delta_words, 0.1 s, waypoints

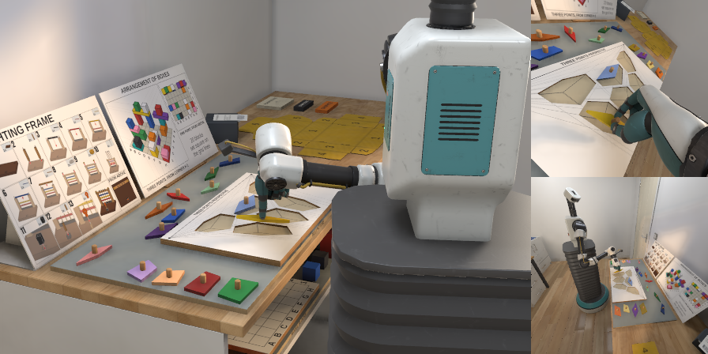R -3 625 1479, -9 100 1, 11 0 99, 1, tips 15 35 124, 17 57 125, 7 45 63, -11 43 56, -22 42 51. Base. Camera 1567, 0 34 94, 100 0 0

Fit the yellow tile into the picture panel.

R up 1 near 1 tipaway 0 close 1t501507498i501494497m500500500r500500500l501499501 B501501500
